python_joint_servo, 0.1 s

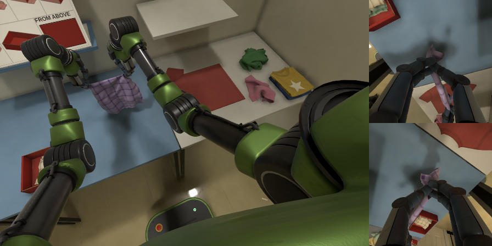R joints -13 48 69 13 -79 161, 752 -35 266, -1 0 -100, -83 -56 1, 0, tips 0 -7 145, 12 4 147, -12 3 146. L joints -4 45 75 14 -83 160, 751 146 267, -1 0 -100, 89 -45 -1, 0, tips 0 7 144, 12 0 145, -12 0 145. Torso joints 653. Base. Camera 98 -27 842, 46 -21 -87, -41 -91 0
right.servo_j([-0.234, 0.839, 1.198, 0.234, -1.379, 2.817])
right.gripper.move(0.000)
right.move_thumb(0.000, -0.007, 0.145)
right.move_index(0.012, 0.004, 0.147)
right.move_middle(-0.012, 0.003, 0.146)
left.servo_j([-0.072, 0.781, 1.315, 0.250, -1.444, 2.800])
left.gripper.move(0.000)
left.move_thumb(0.000, 0.007, 0.144)
left.move_index(0.012, 0.000, 0.145)
left.move_middle(-0.012, 0.000, 0.145)
torso.move(0.653)
base.move(0.000, 0.000, 0.000)

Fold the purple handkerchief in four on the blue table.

right.servo_j([-0.236, 0.822, 1.208, 0.232, -1.373, 2.817])
right.move_thumb(0.000, 0.020, 0.129)
right.move_index(0.012, -0.016, 0.135)
right.move_middle(-0.012, -0.016, 0.135)
left.servo_j([-0.073, 0.767, 1.320, 0.250, -1.435, 2.798])
left.move_thumb(0.000, -0.017, 0.131)
left.move_index(0.012, 0.016, 0.136)
left.move_middle(-0.012, 0.017, 0.136)
